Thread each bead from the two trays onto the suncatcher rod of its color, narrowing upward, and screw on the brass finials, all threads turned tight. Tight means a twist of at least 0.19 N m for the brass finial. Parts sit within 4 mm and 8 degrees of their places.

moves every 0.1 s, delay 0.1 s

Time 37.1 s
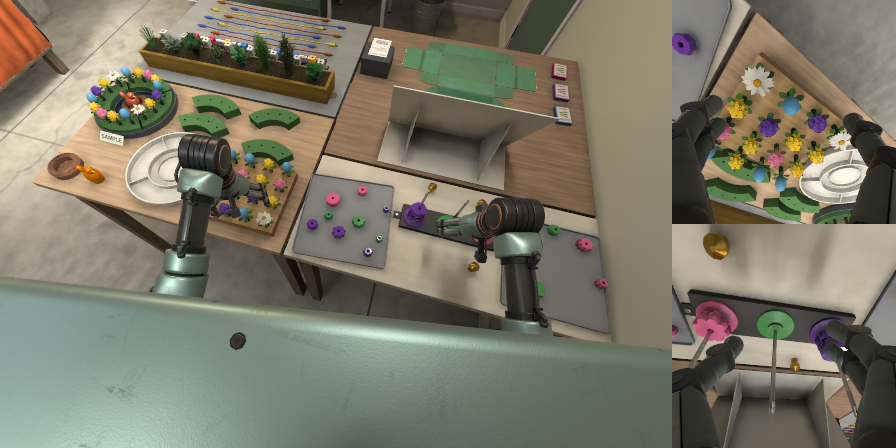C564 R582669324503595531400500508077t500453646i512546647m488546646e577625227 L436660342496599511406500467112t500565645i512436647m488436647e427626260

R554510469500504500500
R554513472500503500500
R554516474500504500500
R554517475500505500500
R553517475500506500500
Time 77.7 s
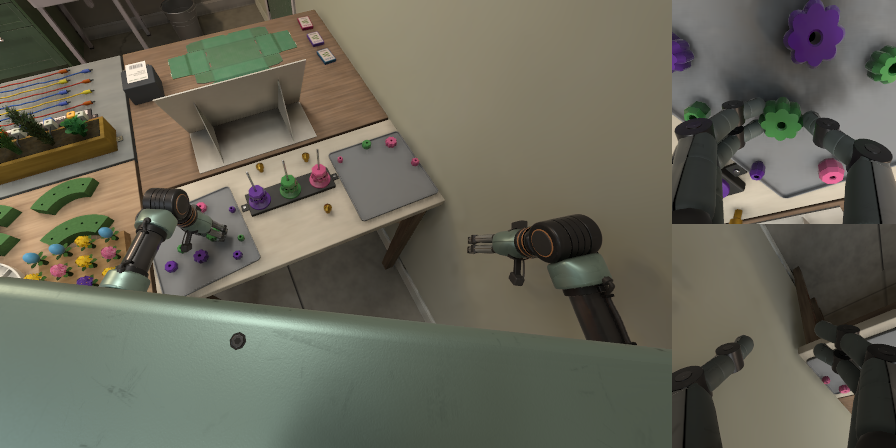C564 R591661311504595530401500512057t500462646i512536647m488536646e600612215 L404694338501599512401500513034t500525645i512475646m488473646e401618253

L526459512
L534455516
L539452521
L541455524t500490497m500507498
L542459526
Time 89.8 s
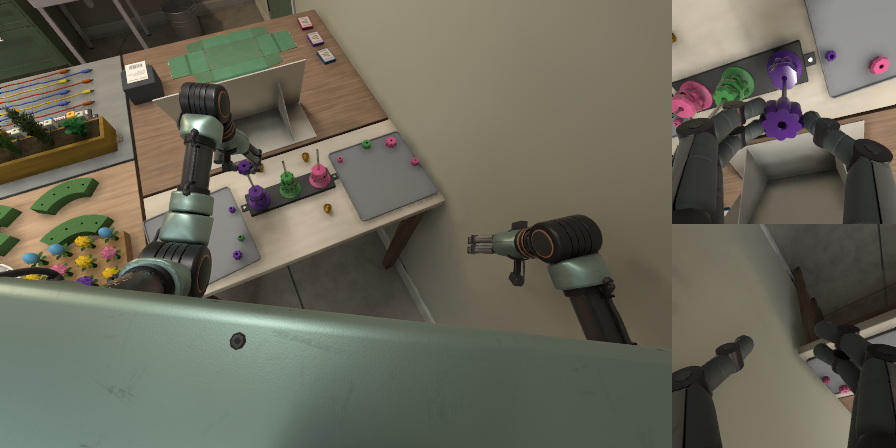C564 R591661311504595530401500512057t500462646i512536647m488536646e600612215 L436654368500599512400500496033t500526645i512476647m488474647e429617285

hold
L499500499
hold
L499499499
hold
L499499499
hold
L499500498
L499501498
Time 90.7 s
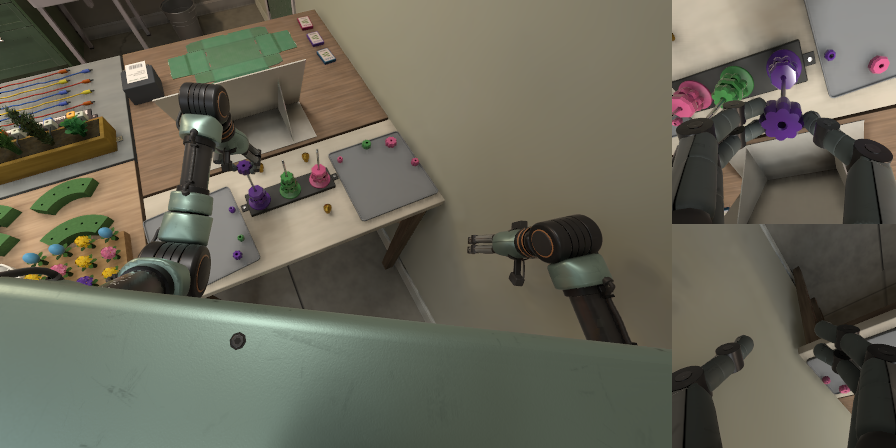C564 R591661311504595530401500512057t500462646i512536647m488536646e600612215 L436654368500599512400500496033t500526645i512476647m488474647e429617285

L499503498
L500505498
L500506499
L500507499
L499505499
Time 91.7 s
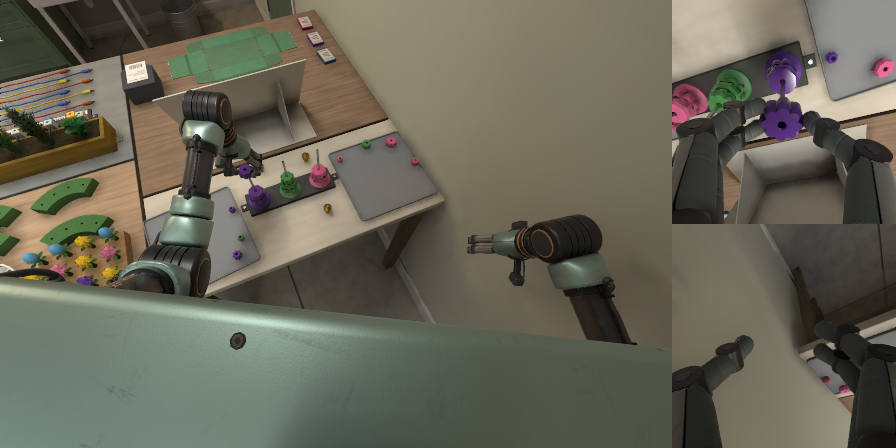C564 R591661311504595530401500512057t500462646i512536647m488536646e600612215 L435658368500599512400500496033t500526645i512476647m488474647e429618284

L500527499
L500530499
L500532499
L500529499
L499522499
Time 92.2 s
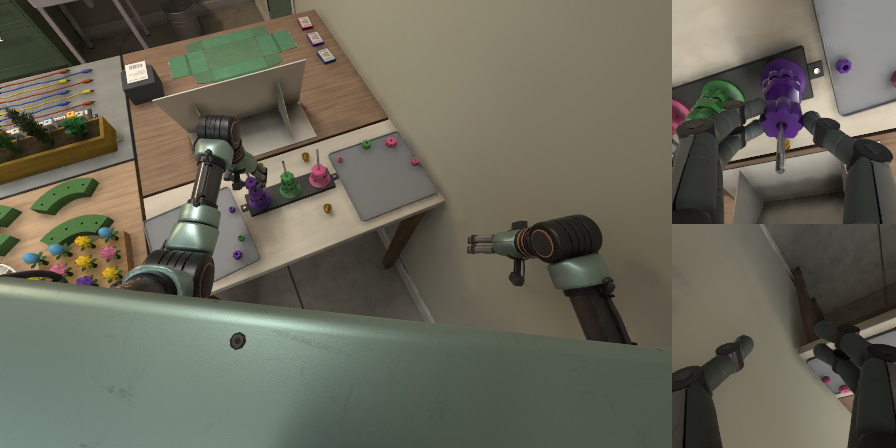C564 R591661311504595530401500512057t500462646i512536647m488536646e600612215 L436674368500599512400500496033t500526645i512476647m488474647e430619282

L499515499
L500506499
hold
hold
L499499499
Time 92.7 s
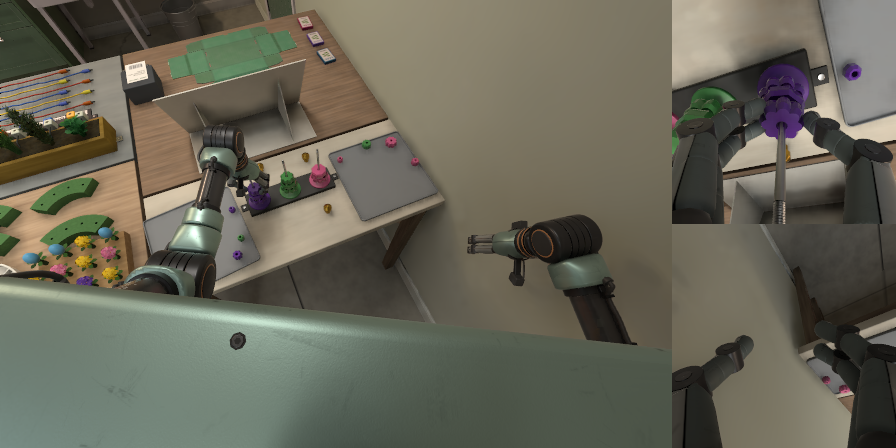C564 R591661311504595530401500512057t500462646i512536647m488536646e600612215 L436680368500599512400500496033t500526645i512476647m488474647e431619281

Lt500491498i500507498m500508498
Lt500497499i500502499m500503499
L500500499t500501500i500499500m500499500
Lt500502500i500498500m500498500
Lt500503500i500497500m500497500
L499498499t500504500i500496500m500496500
L499496499t500508500i500491500m500492500
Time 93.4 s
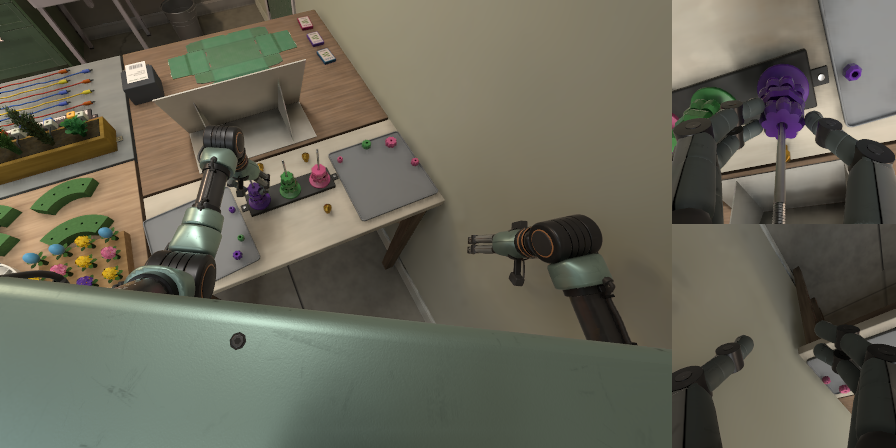C564 R591661311504595530401500512057t500462646i512536647m488536646e600612215 L436680368500599512400500496038t500528646i512474647m488472647e431619281

L500490497
L501485494
L503476488500502500500m500498500
L508469483500503500500
L516469478500506500500
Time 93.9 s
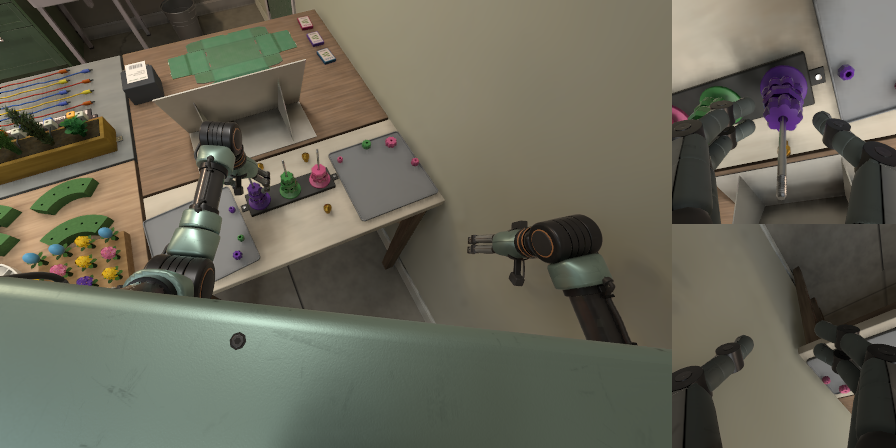C564 R591661311504595530401500512057t500462646i512536647m488536646e600612215 L436674366500599512400500497054t500536646i512465647m488465647e430620279

L523475476499509500500
L525481478499509500500
L523486482500507500500
L516492487500504500500
L509496492
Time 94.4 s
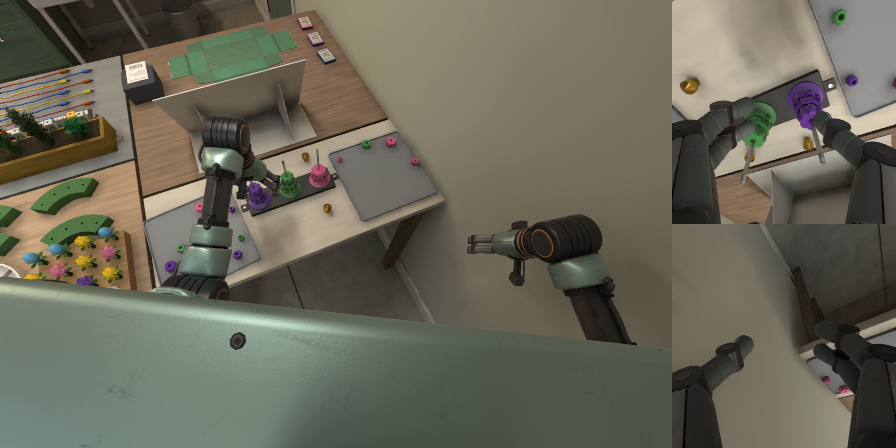C564 R591661311504595530401500512057t500462646i512536647m488536646e600612215 L447661355501599512401500510054t500536646i512465647m488465647e437624271

L505498496
hold
hold
hold
hold
B502500506
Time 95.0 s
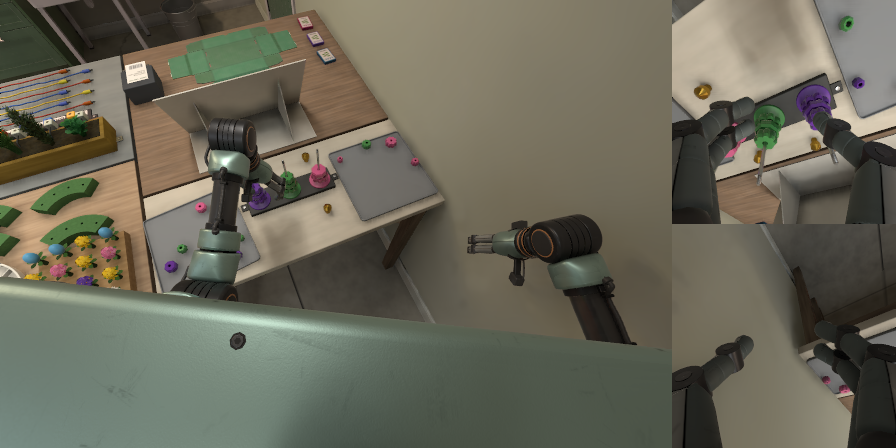C564 R591661311504595530401500512057t500462646i512536647m488536646e600612215 L450661353501599512401500511054t500536646i512465647m488465647e440624270

B505501517
B509502531
B513503542
B517503552
B519504562
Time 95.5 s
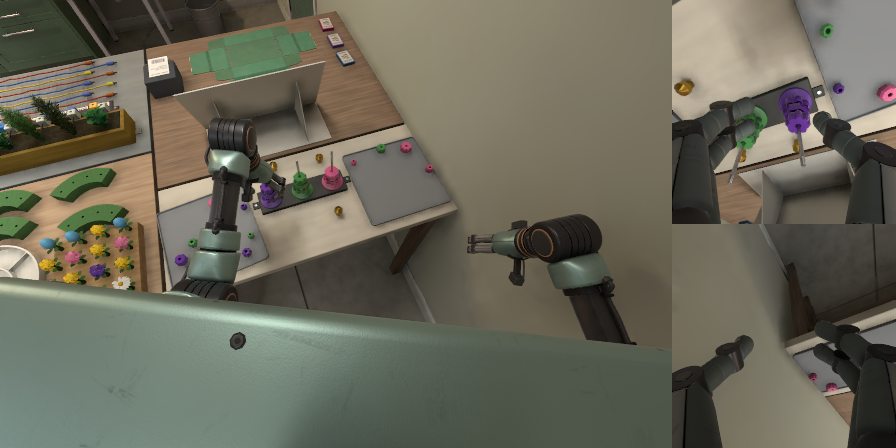C564 R591661312504595530401500512057t500462646i512536647m488536646e600613216 L450660353501599512401500511054t500536646i512465647m488465647e440624271

B520504568
B522505573
B524506577
B523506577
B523505577
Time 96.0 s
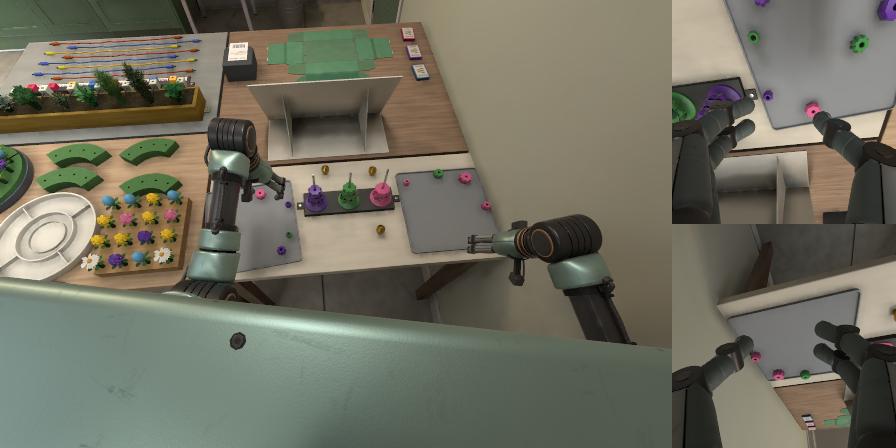C564 R591661311504595530401500512057t500462646i512536647m488536646e600612215 L450660353501599512401500511054t500536646i512465647m488465647e440624270

B522505572
B521505569
B518504562
B515503551
B512503542
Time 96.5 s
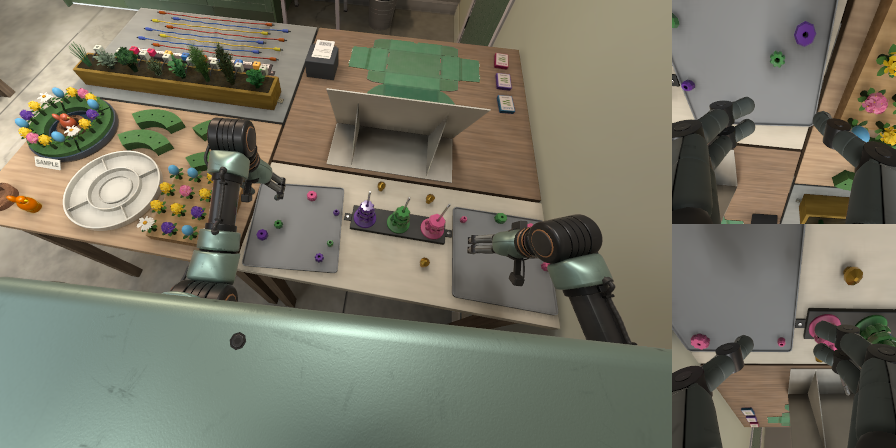C564 R591661311504595530401500512057t500462646i512536647m488536646e600612214 L450661352502599512401500511054t500536646i512465647m488465647e440624269

B509502529
B505501517
hold
hold
hold
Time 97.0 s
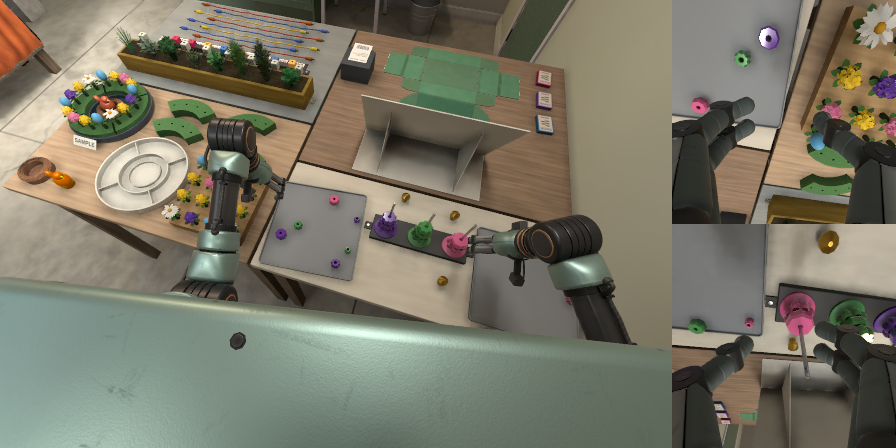C564 R591661311504595530401500512057t500462646i512536647m488536646e600612214 L450661352502599512401500511054t500536646i512465647m488465647e440624269

hold
hold
hold
hold
hold
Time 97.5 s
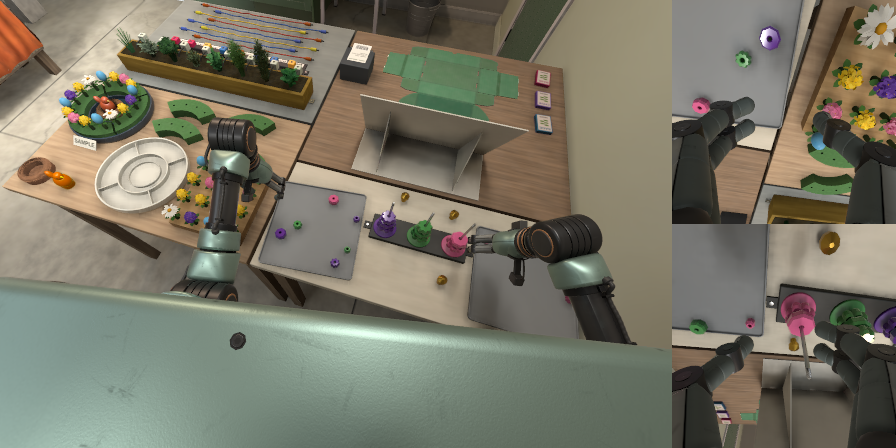C564 R591661311504595530401500512057t500462646i512536647m488536646e600612215 L450661353501599512401500511054t500536646i512465647m488465647e440624270

hold
R507501499500503500500t500497500i500503500m500503500
R517503501499507500500
R530506502499512500500t500498500
R542509503499517500500
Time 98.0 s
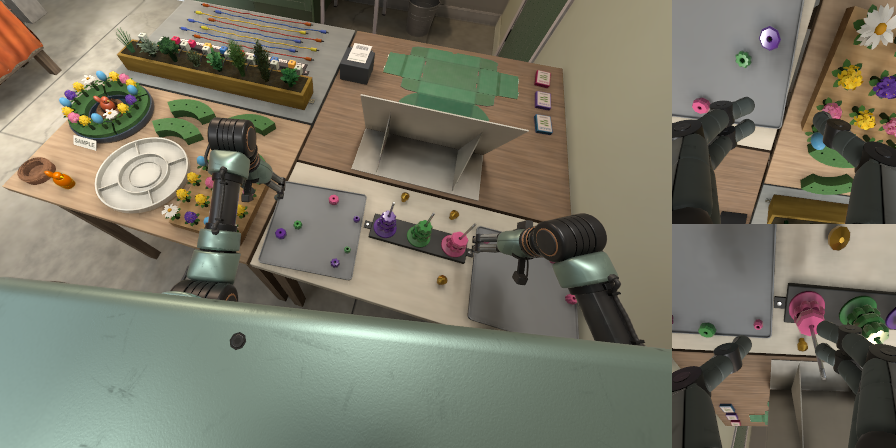C564 R596662312506596529402500519061t500460646i512538647m488538646e603611216 L450661353501599512401500511054t500536646i512465647m488465647e440624270

R551512503498521501500
R557514503498523501500
R557515503498523501500
R556517503498523501500
R556519504498525501500
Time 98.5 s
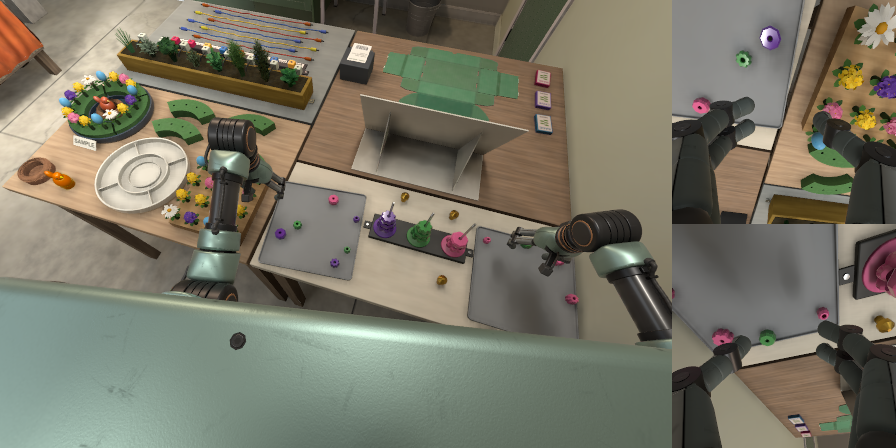C564 R625670313514597521417500556062t500460646i512539647m488539646e613603221 L450660353501599512401500511054t500536646i512465647m488465647e440624270

R554520504499524500500
R553522503499523500500
R549523502499522501500
R539522502499518501500
R528519502499514500500
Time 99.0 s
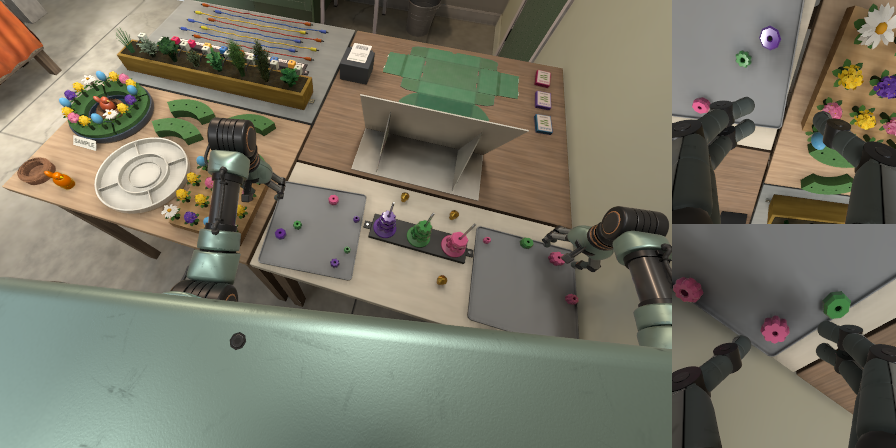C564 R654682314518598511448500585062t500460646i512539647m488539646e612605235 L450660353501599512401500511054t500536646i512465647m488465647e440624270

R518515501500509500500
R510509500500505499500
R504504499500502499500
hold
hold
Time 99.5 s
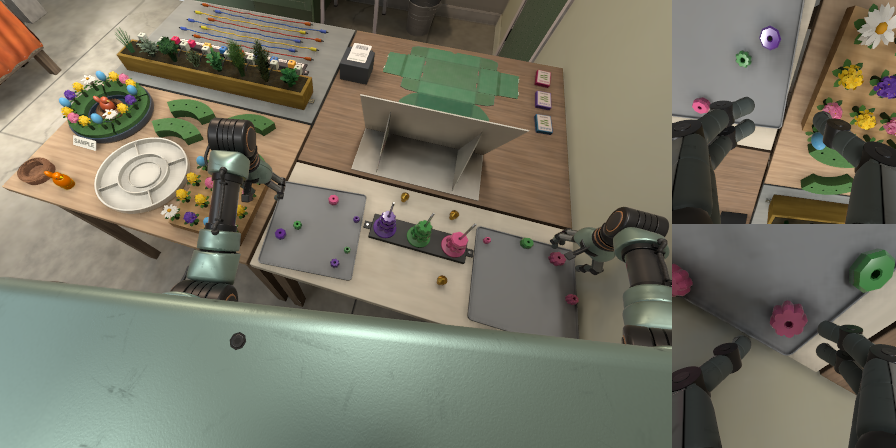C564 R662688315519598509459500591062t500460646i512539647m488539646e609605246 L450660353501599512401500511054t500536646i512465647m488465647e440624269

hold
hold
hold
R497498499
hold
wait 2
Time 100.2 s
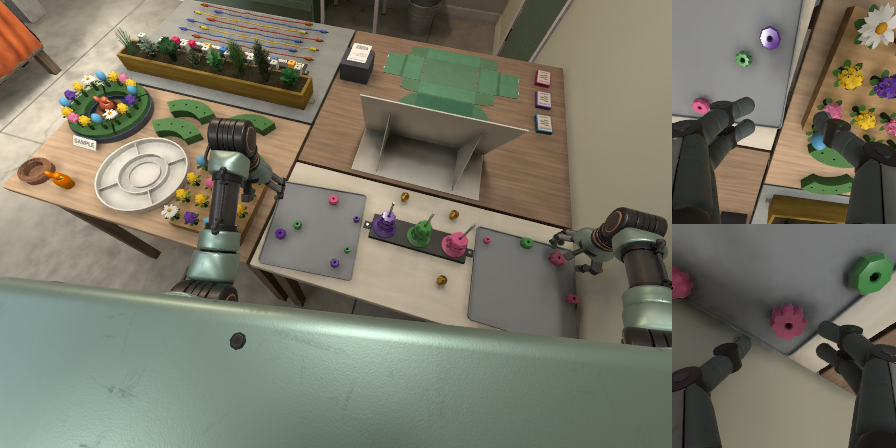C564 R661688315519598509459500591062t500460646i512539647m488539646e609606246 L450660353501599512401500511054t500536646i512465647m488465647e440624269

R500507501t500504500i500496500m500496500
R500516502t500505500i500495500m500495500
R499518502t500505500i500495500m500495500
R499514501t500505500i500495500m500495500
R498508500t500505500i500495500m500495500
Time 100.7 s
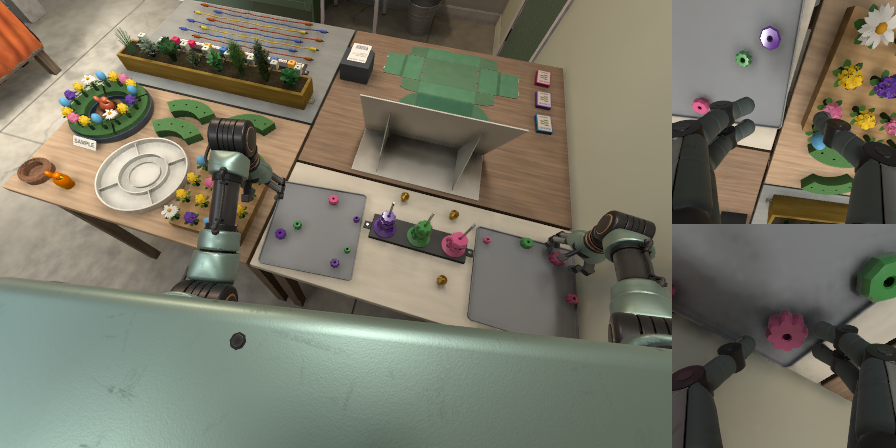C564 R661695316519598508458500591052t500465646i512534647m488534646e607606251 L450661353501599512401500511054t500536646i512465647m488465647e440624269

R499503498t500505500i500495500m500495500
R500500498t500505500i500495500m500495500
Rt500506500i500495500m500495500
Rt500506500i500495500m500495500
Rt500506500i500495500m500495500
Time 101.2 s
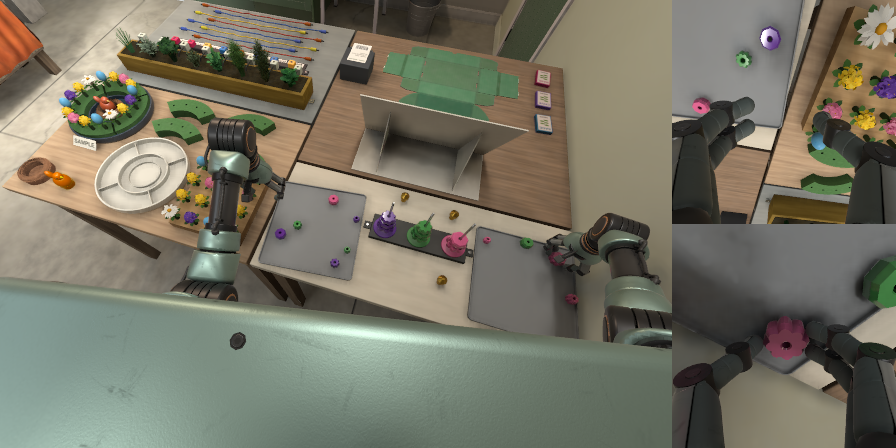C564 R661697316519598509458500591038t500472646i512528647m488527646e606606253 L450660353501599512401500511054t500536646i512465647m488465647e440624270

Rt500501500i500499500m500499500
Rt500505498i500496499m500497499
R499498499t500510497i500493498m500494498
R499497499t500513496i500490497m500492498
R499492499
R497486499i500490497m500491498
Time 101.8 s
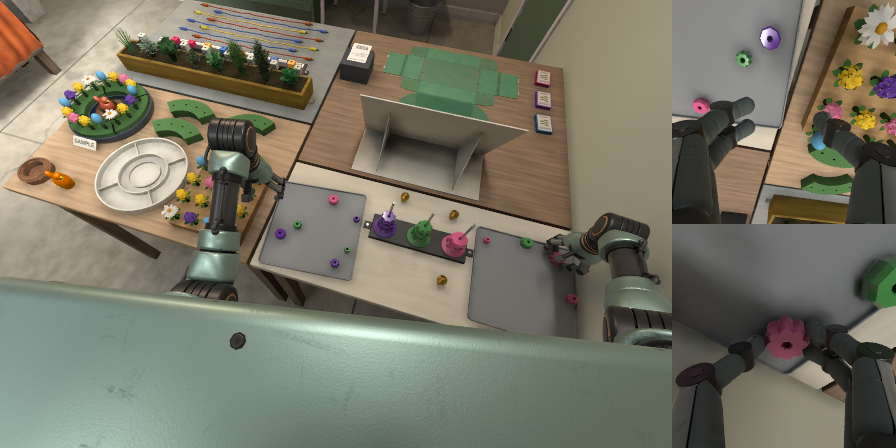C564 R661697316519598509458500591035t500475646i512527647m488525646e606606253 L450660353501599512401500511054t500536646i512465647m488465647e440624269

R489476500
R478468502500499500500
R466462503500498500500
R458460504500498500500
R452460505500498500500
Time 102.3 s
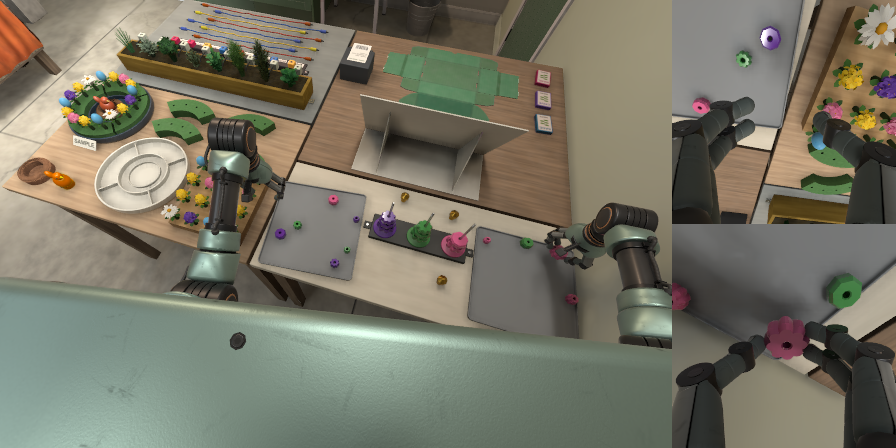C564 R653684317519598509457500590034t500475646i512526647m488525646e609607242 L450660353501599512401500511054t500536646i512465647m488465647e440624269

R448459506500497501500
R445461507500497501500
R444463507500497501500
R442465507500497500500
R442469507500497500500
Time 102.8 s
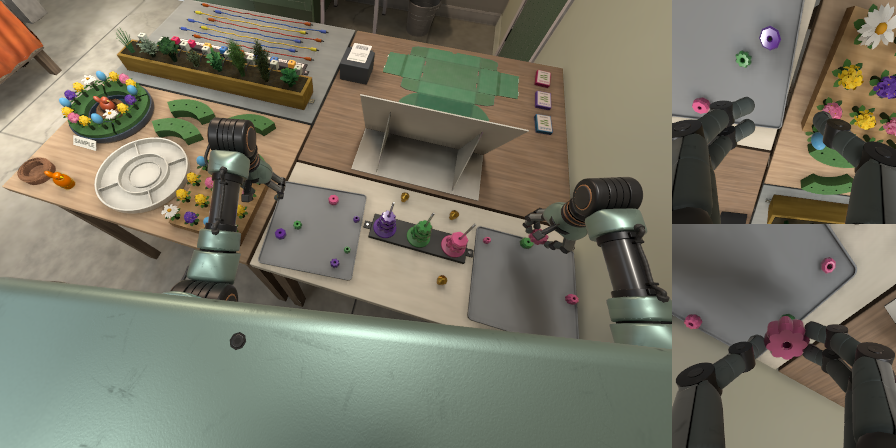C564 R626663321519598510453500588034t500475646i512526647m488525646e606610236 L450660353501599512401500511054t500536646i512465647m488465647e440624270

R440474508500497500500
R440479508500497501500
R446488506500497501500
R456496505
R468503503500498500500
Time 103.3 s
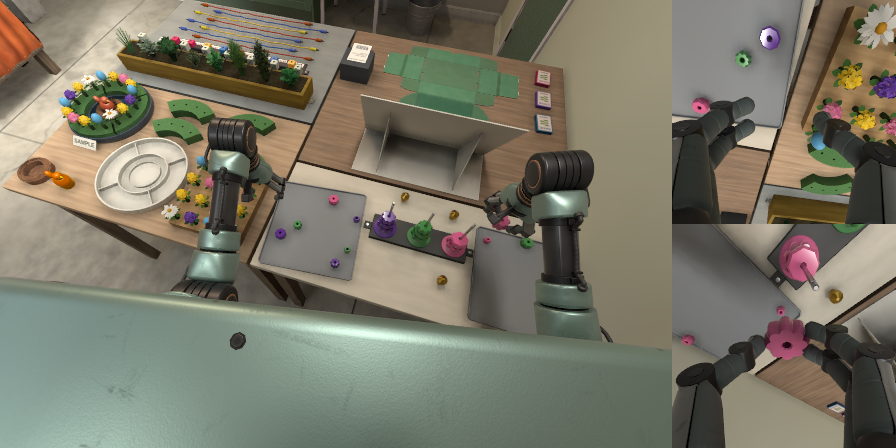C564 R596652325518598511448499585034t500475646i512526647m488525646e584622244 L450661353501599512401500511054t500536646i512465647m488465647e440624269

R481505501
R490504500
hold
R500500499
hold
